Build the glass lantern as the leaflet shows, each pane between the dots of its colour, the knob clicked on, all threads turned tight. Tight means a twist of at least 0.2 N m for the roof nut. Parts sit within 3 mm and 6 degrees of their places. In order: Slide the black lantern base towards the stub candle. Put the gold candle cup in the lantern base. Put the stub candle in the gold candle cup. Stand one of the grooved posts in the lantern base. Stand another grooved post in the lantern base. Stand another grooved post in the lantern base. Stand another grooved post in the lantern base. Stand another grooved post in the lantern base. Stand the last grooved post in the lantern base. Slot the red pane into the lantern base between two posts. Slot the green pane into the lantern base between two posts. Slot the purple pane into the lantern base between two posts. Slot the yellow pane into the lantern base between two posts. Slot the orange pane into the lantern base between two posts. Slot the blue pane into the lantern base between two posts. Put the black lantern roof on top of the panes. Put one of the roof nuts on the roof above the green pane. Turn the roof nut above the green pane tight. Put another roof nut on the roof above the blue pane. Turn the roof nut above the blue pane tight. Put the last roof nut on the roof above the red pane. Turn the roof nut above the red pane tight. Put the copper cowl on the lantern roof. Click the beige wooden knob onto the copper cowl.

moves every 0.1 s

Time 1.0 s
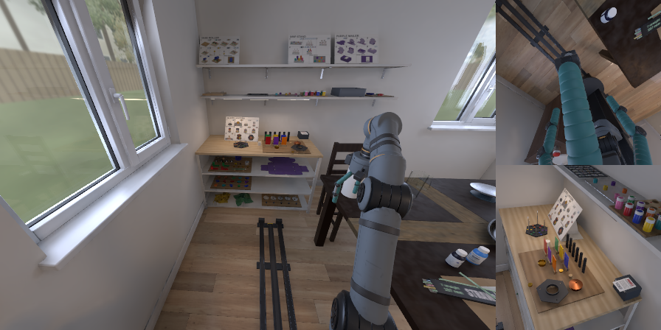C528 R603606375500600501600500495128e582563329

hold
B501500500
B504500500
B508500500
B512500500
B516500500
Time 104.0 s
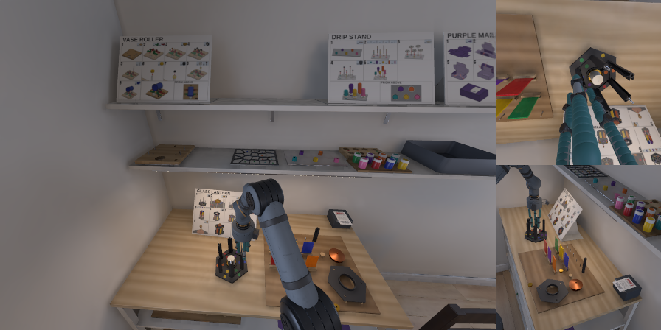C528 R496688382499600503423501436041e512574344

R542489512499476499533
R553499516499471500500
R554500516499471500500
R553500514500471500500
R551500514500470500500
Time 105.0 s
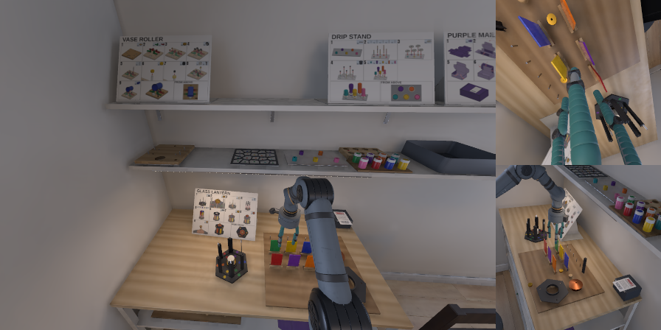C528 R552687398499600502523502403070e550577351

R551500514500471500500
R551500515501471500500
R552500515501471499500
R549501513500473499500
R543501512500476500500
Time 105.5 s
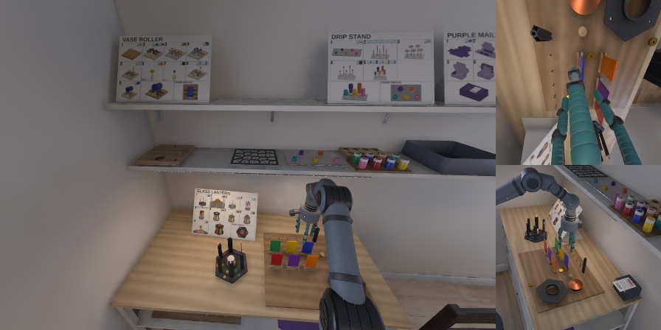C528 R577687404499600501565501424070e568586354

R535500511501480500500
R528500508501484500500
R519500505501489500500
R511500504501493500500
R504500502500497499500
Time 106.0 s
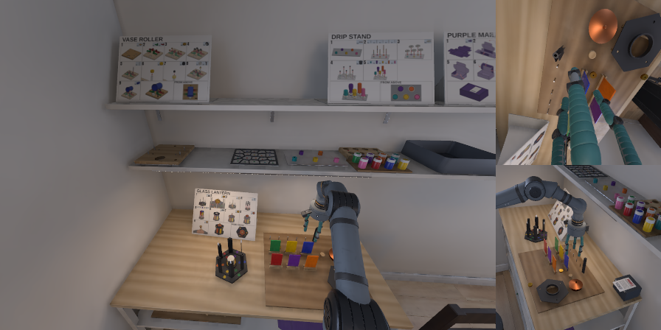C528 R590687408499600501583502445070e577592355

hold
R500500500
hold
hold
hold
hold
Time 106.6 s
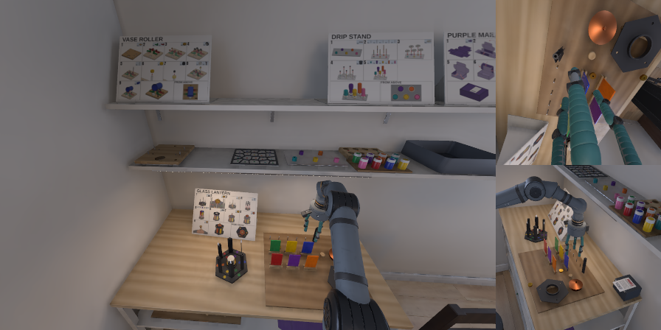C528 R591687408500600501584501445070e577593355

R508504505503500499474
R517508509506500498500
R524512512507500498500
R526513514508500497500
R523514517507500497500
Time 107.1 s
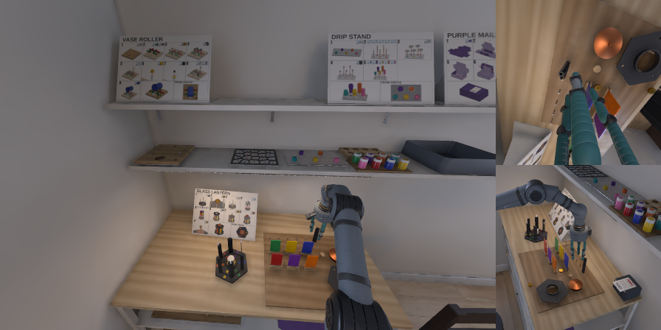C528 R600692413503599510584503445045e581595355

R517515519506501498500
R510516522
R504517523502500499488
R501519517
R500519511
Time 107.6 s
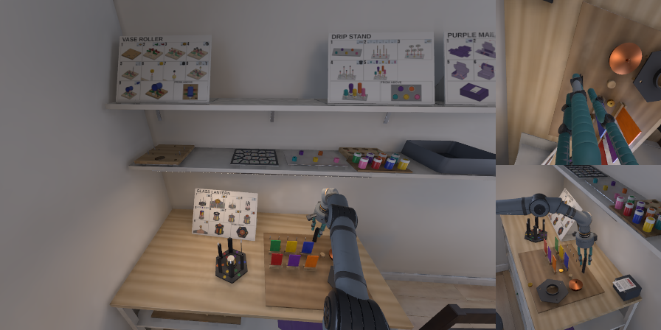C528 R605700423505599516583505445042e583613359

R501515506
R500512503
R500507501
R500502501500500500500
hold
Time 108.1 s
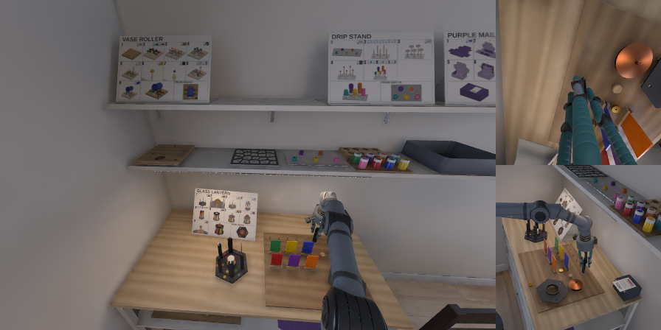C528 R605706425505599516583504445032e582621359

R500500500500500500487
hold
hold
hold
R500499501
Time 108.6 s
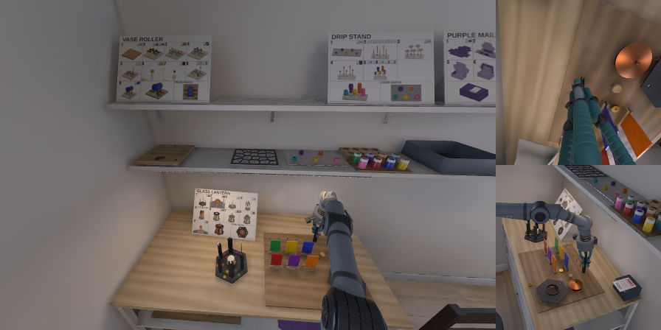C528 R605706425505599516583504445021e582621359

R500493501
R500486501
R500479501
R500478501500500500490
R500484501500500500490
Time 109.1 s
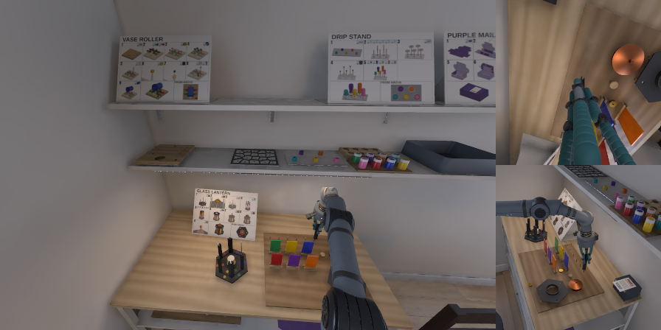C528 R605698425505599515583504445020e582615359

R500493500501500500490
hold
hold
R500500500
hold
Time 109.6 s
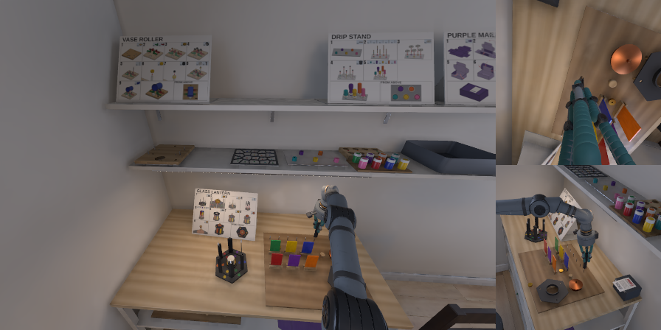C528 R605697425505599516583505445018e582612359

hold
R488500499499503500500
R475499498499507501500
R460498499499510500500
R452497497499513500500
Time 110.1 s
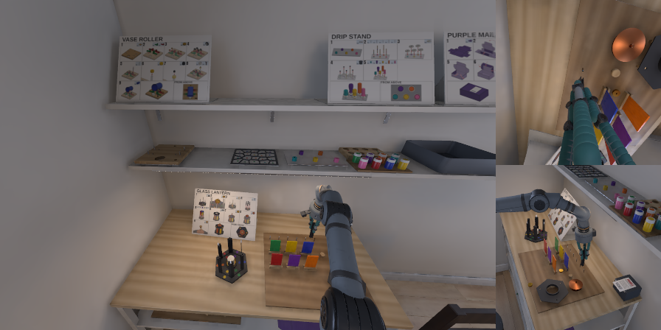C528 R595697425506599515578505438018e576606360

R446497496499514500500e468480502
R446497496499515501500e468485502
R448498496499515501500
R446498496499515501500
R445498497499515500500
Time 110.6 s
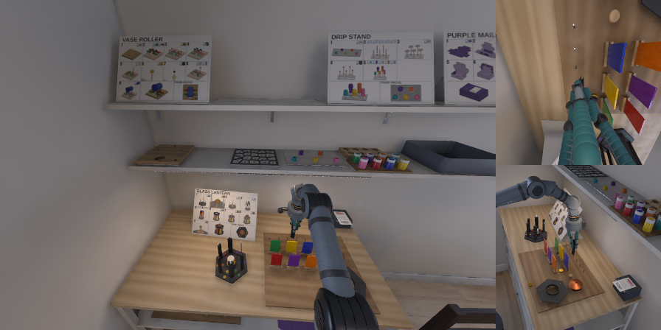C528 R566695423508599512558505419018e557598361

R447498497499515500500
R447498496500515500500
R447497494500514500500
R448492489500514500500
R452487483500515500500
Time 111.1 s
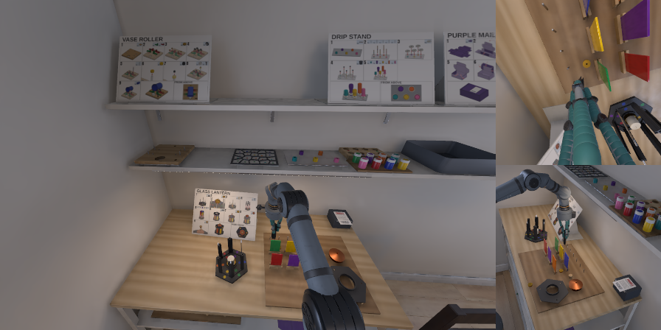C528 R537693419511599509533505406018e537595361

R455481479499515500500
R457475479499515500500
R459471480500515500500
R459470480500515499500
R460469480499515499500
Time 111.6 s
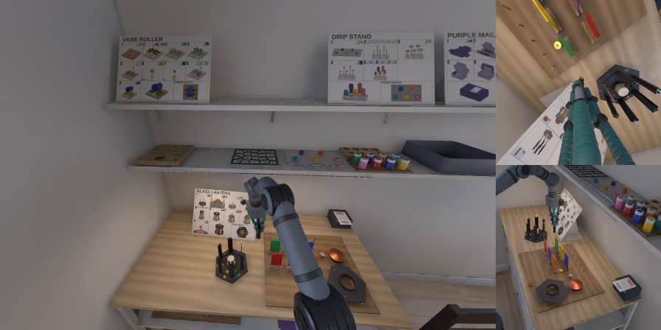C528 R514680408513599506505505400018e522584353

R461470481499515499500
R464474483500513499500
R467478485500511499500
R473486487500509500500
R479494490500508500500
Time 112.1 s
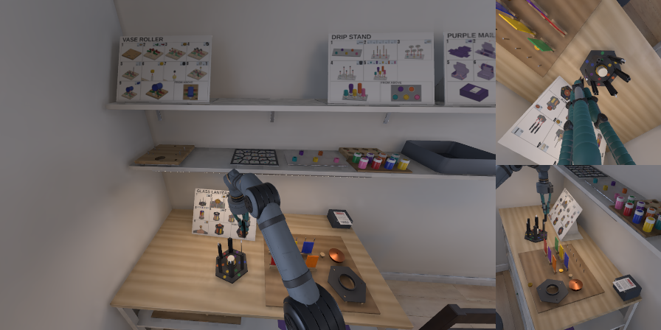C528 R495667399515599503483506402018e510580347

R487502494
R495506498
R499505500
hold
R500499500500501500500
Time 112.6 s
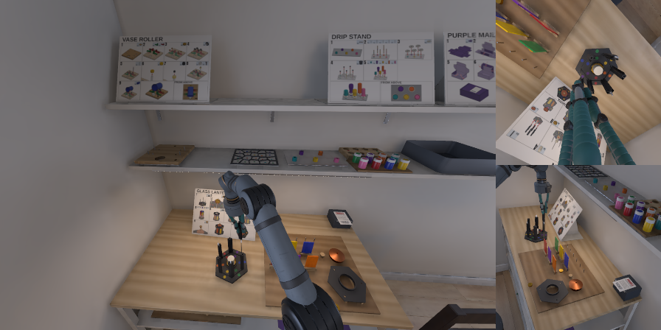C528 R491669398515599502479505402018e507581346

hold
R500500500500500500500
hold
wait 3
R500501500
R500503500
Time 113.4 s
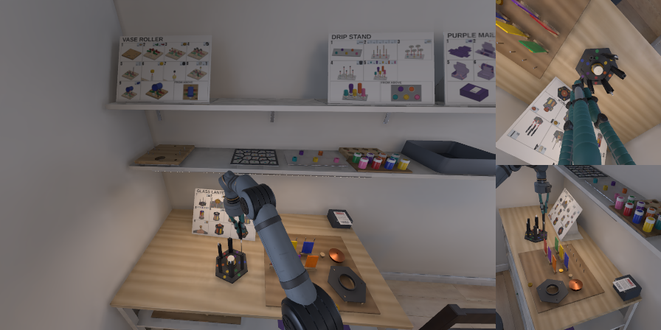C528 R492669398515599502478505403018e507581346

R500505500500500501500
R500505500
R500504500
R500504500
R500505500
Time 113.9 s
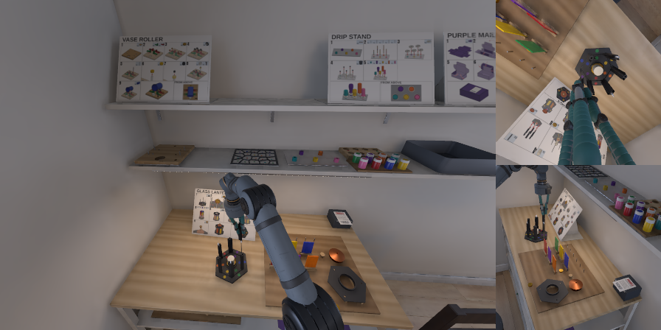C528 R491671398514599502478505403018e507582347

R500505500
hold
hold
hold
R500511500
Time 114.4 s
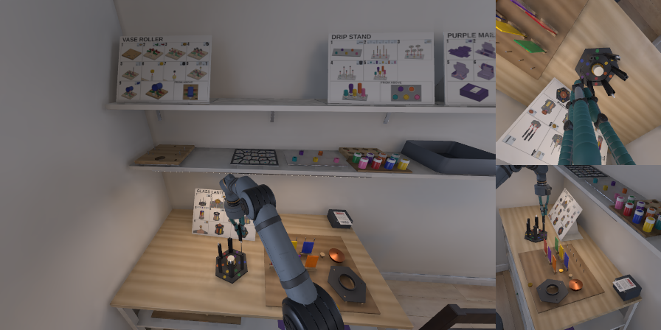C528 R491673398514599502478505403018e507582347

R500523500
R500531501
R500532501
R500532500
R500532500e500518507
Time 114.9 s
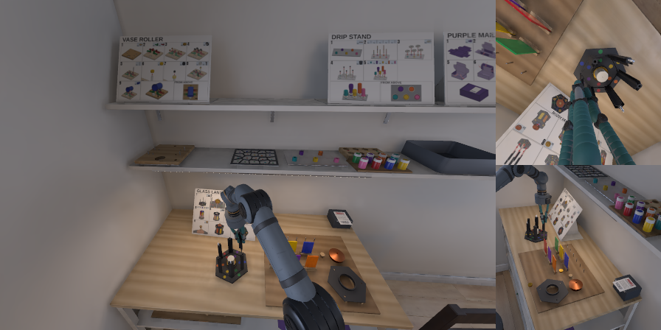C528 R491690398514599502478505403018e506589351

R500532501
R500531501
R500526501
R499521501
R500515501
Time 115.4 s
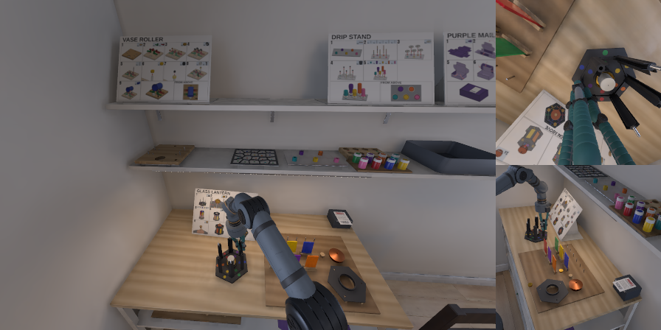C528 R491704398514599502478505403018e505599354

R500509501
R500504501
hold
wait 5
R500500500500500500514
hold
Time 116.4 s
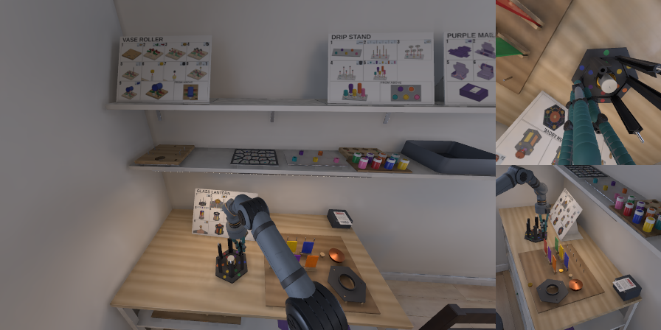C528 R491706398514599503478506403018e505600354

hold
R500500500
hold
hold
hold
hold
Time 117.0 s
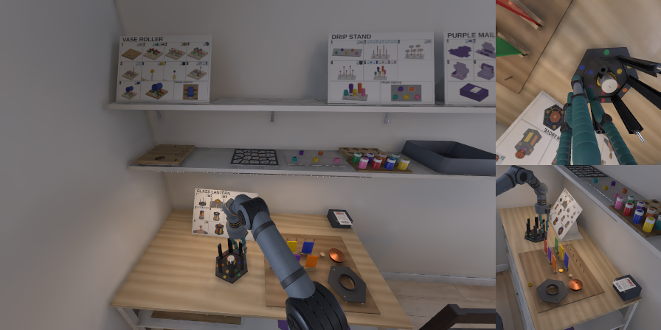C528 R491706398514599502478505403034e505600354

R498488500
R496474500
R495460500
R496454499499498500500
R504460497498489500500
